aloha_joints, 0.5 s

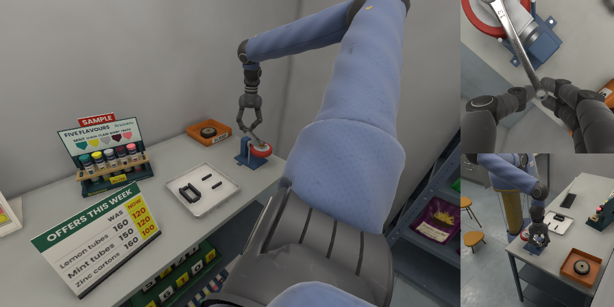R joints 11 118 -34 90 -70 31 63, 432 -918 131, 0 6 -100, 93 36 2, 7, tips 0 -14 175, 15 14 178, -15 17 178. Torso joints 596. Base. Head -62 34. Camera 95 -86 581, 39 -73 -56, -88 -47 0
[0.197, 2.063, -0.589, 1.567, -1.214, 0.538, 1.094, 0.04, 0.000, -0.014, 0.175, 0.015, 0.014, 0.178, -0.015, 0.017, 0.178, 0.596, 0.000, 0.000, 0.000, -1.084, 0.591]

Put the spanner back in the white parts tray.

[0.226, 2.064, -0.620, 1.552, -1.222, 0.528, 1.151, 0.00, 0.000, 0.003, 0.166, 0.015, -0.005, 0.171, -0.015, -0.002, 0.171, 0.596, 0.000, 0.000, 0.000, -1.083, 0.591]
